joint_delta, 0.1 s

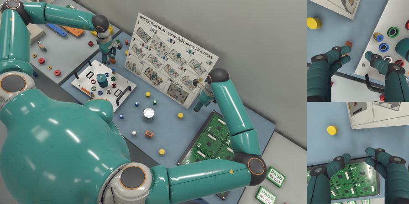R joints 74 65 -61 100 88 -91 59, 469 -254 99, 0 0 -100, 99 -15 0, 30, tips 0 -24 145, 12 23 147, -12 23 147. L joints 83 73 -82 109 -88 76 -108, 431 271 68, 0 0 -100, -94 -33 0, 28, tips 0 23 146, 12 -22 147, -12 -23 147. Torso joints 486. Base. Camera 36 -278 897, 36 24 -90, 59 -81 2

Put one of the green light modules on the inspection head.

R501501501501500499500499t500501500i500500500m500500500 L501490499397522503624501t500501500i500499499m500501500 B500500500
